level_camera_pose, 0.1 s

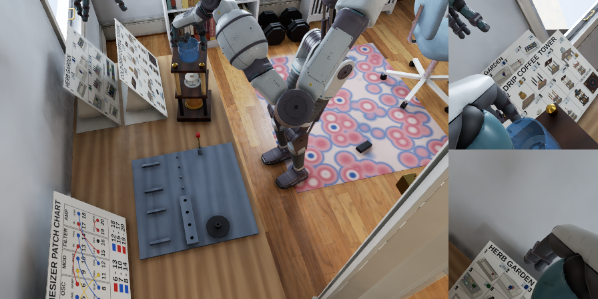R -440 700 1150, 0 100 0, -91 0 -41, 119, tips 21 -14 152, 30 130 154, 6 130 155. L -142 816 1109, -2 100 1, 99 2 -16, 64, tips 21 0 153, 22 -115 155, 9 -55 92. Base. Camera 1162, 0 80 60, 100 1 0
R390675537500600500409500459119t500500500i500500500m500500500 L465704527498600501599502484064t500500500i500500500m500500500 B500500500

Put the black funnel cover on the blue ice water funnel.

L465699527498600501599502484060t500496500i499504500m500500501
